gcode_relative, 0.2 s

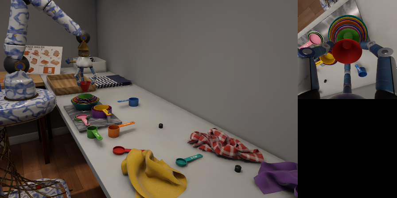R 384 -47 179, -2 0 -100, 86 51 -1, 70, tips 0 -44 147, 37 21 147, -36 21 146. Base. Camera 65 -1258 503, 50 80 -33, 85 -52 4

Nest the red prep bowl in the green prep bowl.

G91 G1 X-0.2 Y-0.4 Z-1.2 A0.0 B0.0 C0.0 S55.0
